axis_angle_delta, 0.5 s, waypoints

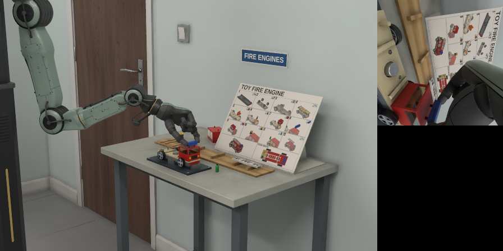R 441 -470 110, 1 -76 -65, 100 0 2, 23, tips 20 27 148, 20 85 150, 8 54 75, -14 52 67. Base. Camera -820 -1955 648, 63 74 -24, 76 -65 0

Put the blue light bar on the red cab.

position: 0.0 0.0 -0.7; rotation: -0.84 0.02 0.54 0.6; gripper: 0.8; thumb: 0.1 1.2 -0.2; index: 0.1 -1.2 -0.2; middle: 0.0 0.0 0.0; ring: 0.0 0.0 0.0
base: 0.0 0.0 0.0
